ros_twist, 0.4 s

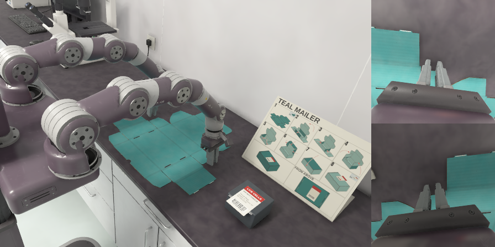R 604 -208 29, 1 -14 -99, -100 -7 0, 16. L 605 211 28, 0 14 -99, 100 -8 -1, 16. Base. Camera -147 -770 838, 59 58 -57, 75 -66 10

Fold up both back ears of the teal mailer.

right_twist: {linear: {x: -0.001, y: 0.003, z: -0.038}, angular: {x: 0.00, y: 0.00, z: 0.00}}
right_gripper: {position: 0.016}
left_twist: {linear: {x: 0.000, y: -0.001, z: -0.036}, angular: {x: 0.00, y: 0.00, z: 0.00}}
left_gripper: {position: 0.016}
cmd_vel: {linear: {x: 0.000, y: 0.000}, angular: {z: 0.000}}
